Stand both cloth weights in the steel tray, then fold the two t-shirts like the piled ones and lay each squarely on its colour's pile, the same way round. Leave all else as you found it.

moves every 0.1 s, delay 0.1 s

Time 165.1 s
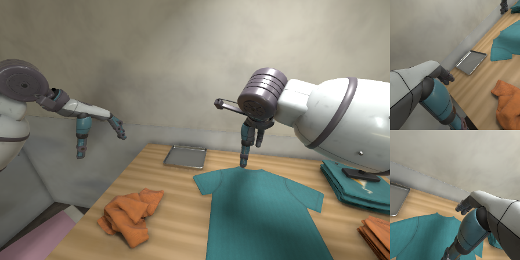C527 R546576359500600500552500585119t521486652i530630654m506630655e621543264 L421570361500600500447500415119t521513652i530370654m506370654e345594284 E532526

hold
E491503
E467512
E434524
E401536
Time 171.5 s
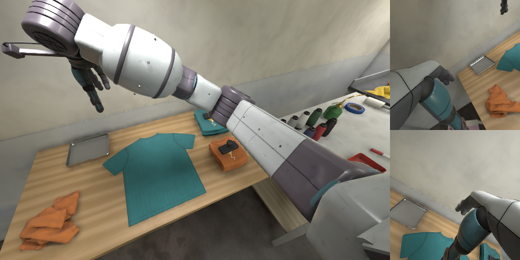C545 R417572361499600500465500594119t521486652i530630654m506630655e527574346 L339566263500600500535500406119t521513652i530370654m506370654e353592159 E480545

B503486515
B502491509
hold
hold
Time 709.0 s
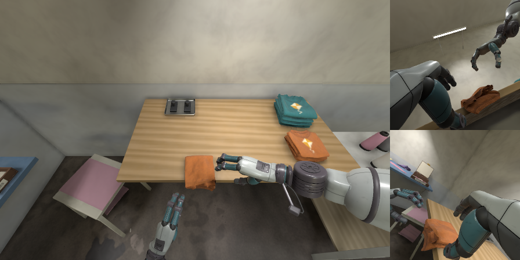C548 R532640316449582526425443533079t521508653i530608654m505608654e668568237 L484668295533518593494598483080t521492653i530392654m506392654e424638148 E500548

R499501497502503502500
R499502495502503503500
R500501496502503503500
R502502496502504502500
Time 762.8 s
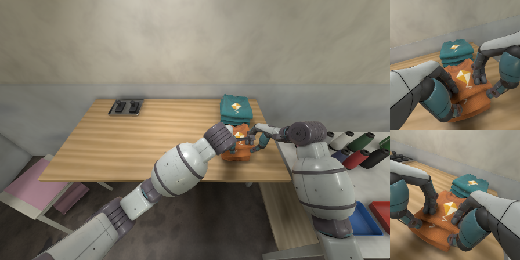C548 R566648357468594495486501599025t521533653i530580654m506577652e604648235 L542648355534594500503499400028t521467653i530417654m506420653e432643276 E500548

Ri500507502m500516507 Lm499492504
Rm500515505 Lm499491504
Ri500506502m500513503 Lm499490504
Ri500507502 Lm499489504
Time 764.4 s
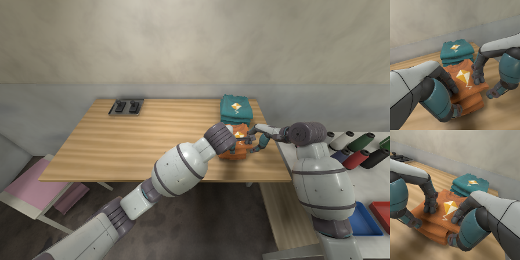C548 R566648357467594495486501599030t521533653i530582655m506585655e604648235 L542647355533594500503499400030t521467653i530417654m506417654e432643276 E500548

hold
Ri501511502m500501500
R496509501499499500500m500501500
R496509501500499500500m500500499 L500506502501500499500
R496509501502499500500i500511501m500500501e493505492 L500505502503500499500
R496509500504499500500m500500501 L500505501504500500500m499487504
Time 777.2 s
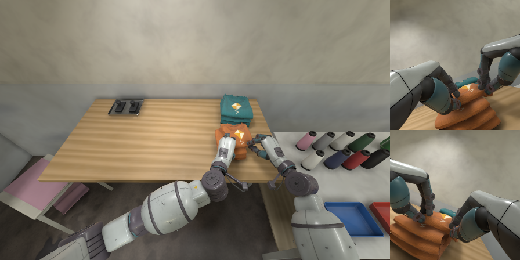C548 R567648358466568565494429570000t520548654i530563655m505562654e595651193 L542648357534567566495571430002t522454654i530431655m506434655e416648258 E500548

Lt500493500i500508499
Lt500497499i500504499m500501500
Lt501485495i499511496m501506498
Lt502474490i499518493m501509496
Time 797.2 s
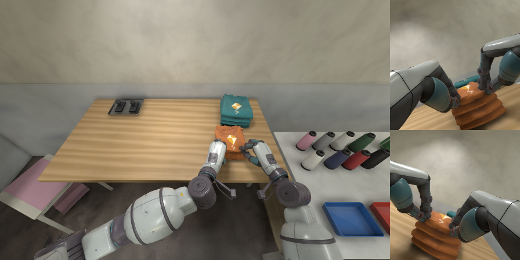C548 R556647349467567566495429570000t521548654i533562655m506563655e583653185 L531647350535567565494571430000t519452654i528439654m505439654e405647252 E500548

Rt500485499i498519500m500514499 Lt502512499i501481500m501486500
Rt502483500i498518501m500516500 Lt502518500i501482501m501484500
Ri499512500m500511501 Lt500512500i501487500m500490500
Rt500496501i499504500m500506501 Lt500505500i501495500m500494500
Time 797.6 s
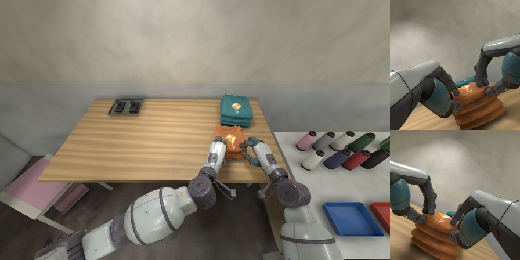C548 R556647349467567566495429570024t521535653i530581655m506579654e583653185 L531647350535567565494571430023t522464653i529420655m506421654e405647252 E500548

Li500499500
Rt500501500
R500499499 L500499499
R500499499499500500500 L500499499499500500500
R500498498498500500500 L500498498
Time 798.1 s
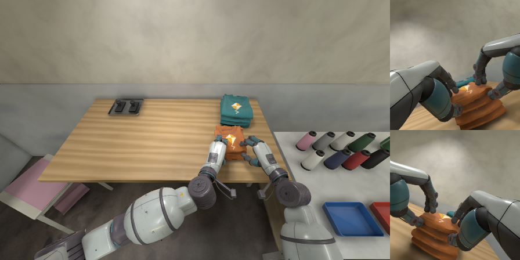C548 R556646349467567566495429570028t522534653i529583655m506583654e582653185 L531646349535567565494571430029t522466653i530418655m506418654e405647252 E500548

R501497498498500500500 L500497498498500500500e497497505
R501495496497500500500 L499495496497500500500
R501492494496500500500e501500499 L498492495496500500500
R502489492496500500500e508498498 L498490491495500500500
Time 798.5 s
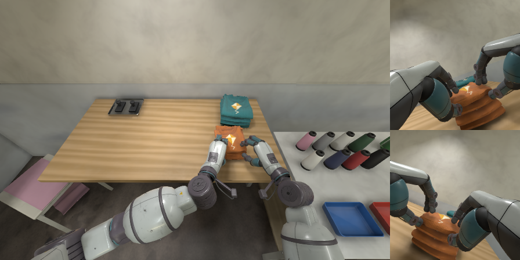C548 R557645347466570563495432573028t522534653i529582655m506583654e581653185 L531645348535570563494568427029t522466653i530418655m506418654e404646253 E500548

R504486489495500500500e506498497 L496486489495500500500
R506483485494500500500 L495482485495500500500
R507481483494500500500 L493481483494500500500
R508480482493500500500 L491480482493500501500
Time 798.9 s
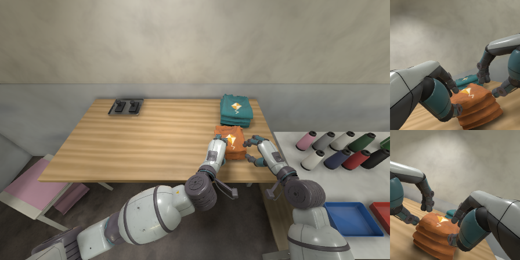C548 R558640343467574558495437577028t522534653i529582655m506583654e583653184 L529640343535574558494564423029t522466653i530418655m506418654e402645254 E500548

R510480482492500500500 L490480483492500501500e493494508
R512482484491500500500 L489482484491500500500
R510487487492500500500 L491487487492500500500
R505493493 L495494493
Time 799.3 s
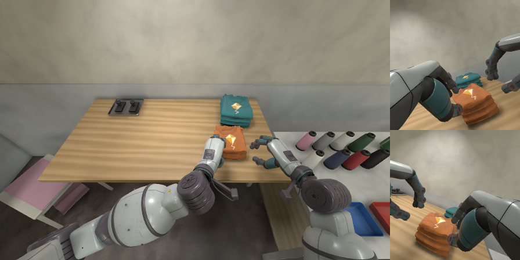C548 R563631334467581549495447585028t522534653i529582655m506583654e588651184 L525631335535581548494553415029t521466653i530418655m506418654e400643256 E500548

hold
hold
hold
hold
L495500505497498499500t500503501i500497500m500497501
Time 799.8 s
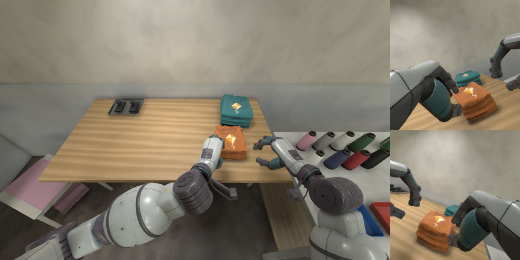C548 R564630333467582547495449586028t522534653i529582655m506583654e589651184 L524630334535582546494551414029t522466653i530418655m506418654e400643256 E500548

L488500512494496498500t500507501i500493500m500493501
L482501518491494496500t500510500i500490500m500490500
L479503523488492495500t500511500i500489500m500489500e498496507
L481504526487491495500t500511500i500489500m500489500e502497510
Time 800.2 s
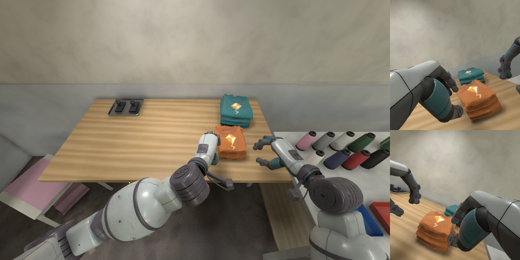C548 R564630333467582547495449586028t522534653i529582655m506583654e589651185 L518630339536584540502542409045t521474653i530409655m506409655e399642258 E500548

L485505528488491495500t500511500i500489500m500489500e506498511
L490508530488494495500t500511500i500489500m500489500e505496514
L493511532487498495500t500512500i500489500m500489500
L494514534487502495500t500509500i500492500m500491500
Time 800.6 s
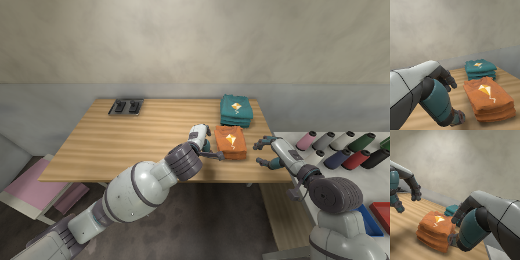C548 R564630333467582547495449586028t522534653i529582655m506583654e589651185 L513633349538588529514526404069t521486654i530397655m506397655e400641262 E500548

L495518534488503495500m500495500
L496521533489503495500
L497524531489503495500e499492515
L499527527491503496500
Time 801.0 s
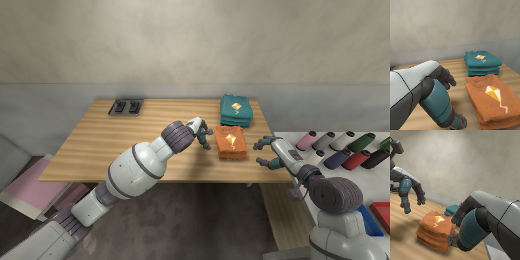C548 R564630333467582547495449586028t522534653i529582655m506583654e589651184 L511642365547588508511504401085t521495654i530389655m506389655e400636271 E500548

L502529523494502497500
L506528517497501499500
L510525512
L510520507
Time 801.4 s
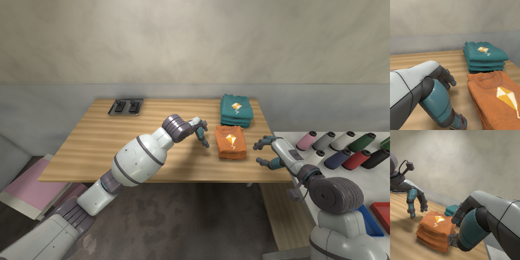C548 R564630333467582547495449586028t522534653i529582655m506583654e589651184 L512652373550587499508495400085t521495654i530389655m506389655e403636273 E500548

L507515504
L504508502
hold
hold
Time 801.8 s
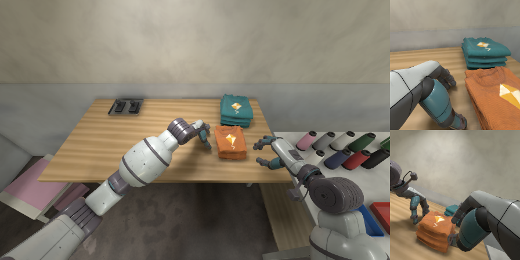C548 R564630333467582547495449586028t522534653i529582655m506583654e589651184 L515659375549587500508495400085t521495654i530389655m506389655e406638273 E500548

hold
L500500499
L502500498
L503500497
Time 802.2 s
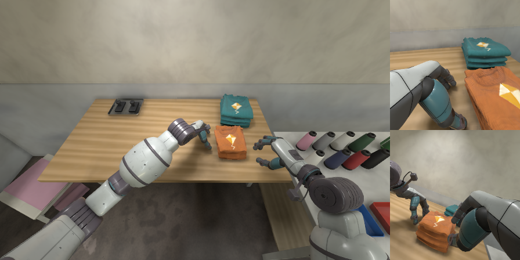C548 R564630333467582547495449586028t522534653i529582655m506583654e589651184 L515659375549587500508495400085t521495654i530389655m506389655e407638273 E500548

L504500497
L504500497
L504500497
L505500496
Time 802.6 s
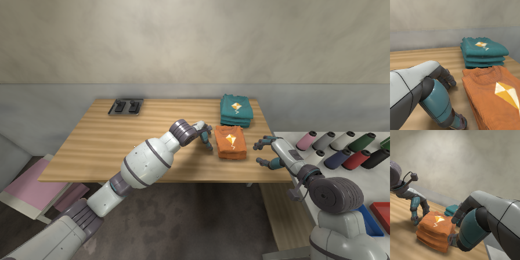C548 R564630333467582547495449586028t522534653i529582655m506583654e589651184 L517659373549587500508495400085t521495654i530389655m506389655e408638272 E500548

L505500496
L505500497e501499501
L505500498
L506500499
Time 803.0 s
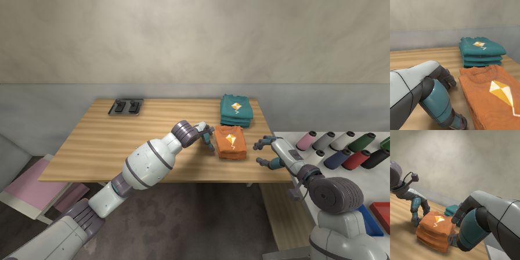C548 R564630333467582547495449586028t522534653i529582655m506583654e589651185 L519659372549587500508495400085t521495654i530389655m506389655e409639272 E500548

L506501498
L506500499
L505500499
L505500498
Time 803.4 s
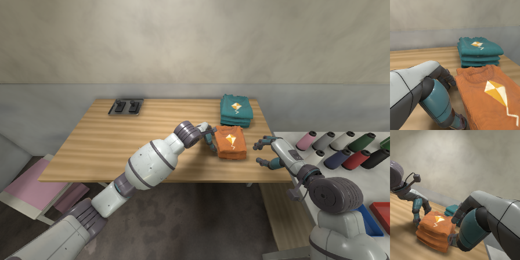C548 R564630333467582547495449586028t522534653i529582655m506583654e589651184 L522659372549587500508495400085t521495654i530389655m506389655e411639273 E500548

L505500497
L505500497
L505500497
L505500497
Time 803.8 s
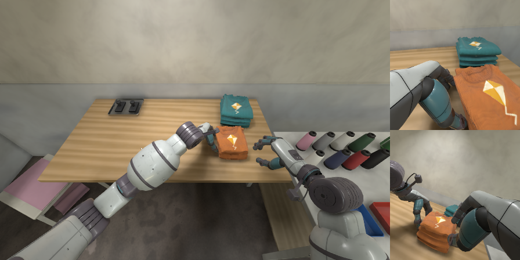C548 R564630333467582547495449586028t522534653i529582655m506583654e589651184 L524659371549587500508495400086t521495654i530389655m506389655e412640272 E500548

L506500497
L506500497
L505500497
L504500498i500500499
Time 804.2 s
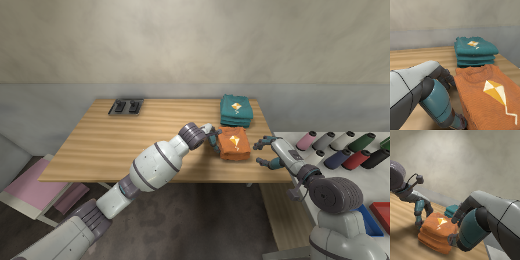C548 R564630333467582547495449586028t522534653i529582655m506583654e589651184 L526659369549587500508495400086t521495654i530389655m506389655e414641272 E500548

L505500498
L505500498
L504500498
L502500498
